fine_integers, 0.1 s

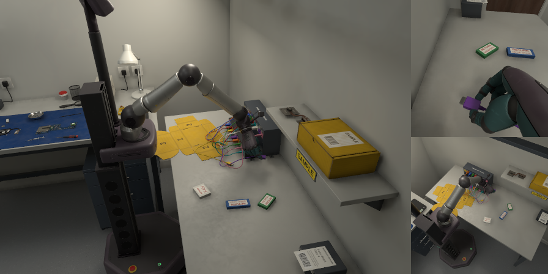R 662 -160 926, 48 -15 -87, -34 -94 -2, 7, tips 15 33 124, 16 64 125, 7 45 64, -10 42 57, -22 41 52. Base. Camera 205 -1341 1819, 13 84 -53, 98 -17 -4
66209,-16019,92631,29241,-5279,7896,669,1492,3253,12397,1552,6357,12508,676,4486,6433,-978,4206,5706,-2167,4088,5215,0,0,0

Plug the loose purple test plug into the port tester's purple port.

63260,-13470,97839,29352,-4279,7832,0,1617,3832,12300,1621,5727,12404,673,4495,6434,-993,4155,5725,-2127,4088,5276,13,-2,0
